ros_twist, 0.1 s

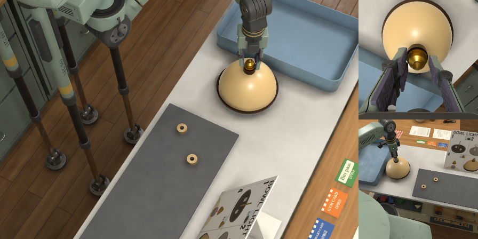R 660 109 986, 0 0 -100, -87 -50 0, 34. Camera 1048 -917 2452, -28 44 -86, 87 49 -4

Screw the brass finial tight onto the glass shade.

twist: {linear: {x: 0.000, y: 0.000, z: 0.000}, angular: {x: -0.01, y: 0.00, z: -0.71}}
gripper: {position: 0.016}
